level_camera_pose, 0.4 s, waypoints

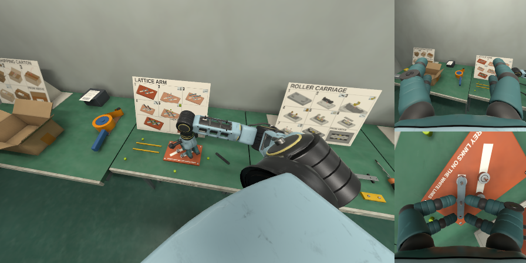R -43 595 348, 0 100 0, -54 0 84, 12, tips 19 -14 109, 19 14 109, -19 14 109, -19 -13 109. L -495 88 -55, -9 7 99, 100 1 9, 112, tips 19 66 131, 19 -66 131, -19 -66 131, -19 66 131. Base. Head -38 51. Camera 628, 0 78 63, 100 0 0
R489649337500600500446500584012t500500500i500500500m500500500r500500500 L376522236491507599600501509112t500500500i500500500m500500500r500500500 B500500500 E500500

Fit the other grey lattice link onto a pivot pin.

R500642341500600500413500549019t500496500i500504500m500504500r500496500 B500500501
